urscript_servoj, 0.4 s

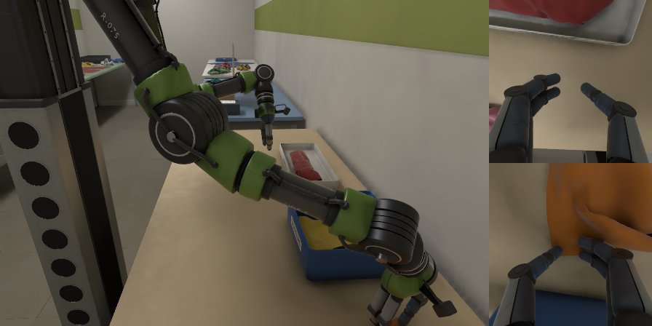R joints 22 26 48 35 -48 120, 629 -397 23, 0 0 -100, -94 -33 0, 23, tips 0 -21 146, 12 19 146, -12 20 147. L joints 18 1 101 41 -107 81, 470 272 131, 9 0 -100, 0 -100 0, 30, tips 0 24 145, 12 -23 146, -12 -23 146. Torso joints 732. Base. Camera 333 -788 524, 4 91 -40, 100 -5 0
servoj([0.3926, 0.4584, 0.8447, 0.6099, -0.8427, 2.0994]) # right
rq_move(209) # right
set_thumb([0.000, -0.021, 0.146]) # right
set_index([0.012, 0.019, 0.146]) # right
set_middle([-0.012, 0.020, 0.147]) # right
servoj([0.3197, 0.0188, 1.7618, 0.7224, -1.8667, 1.4086]) # left
rq_move(194) # left
set_thumb([0.000, 0.024, 0.145]) # left
set_index([0.012, -0.023, 0.146]) # left
set_middle([-0.012, -0.023, 0.146]) # left
set_torso([0.732])
set_base([0.000, 0.000, 0.0000])

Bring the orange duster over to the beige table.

servoj([0.3930, 0.4612, 0.8293, 0.6171, -0.8308, 2.0881]) # right
set_middle([-0.012, 0.020, 0.146]) # right
rq_move(193) # left
set_thumb([0.000, 0.025, 0.145]) # left
set_index([0.012, -0.024, 0.146]) # left
set_middle([-0.012, -0.024, 0.146]) # left
set_base([0.000, 0.000, -0.0002])
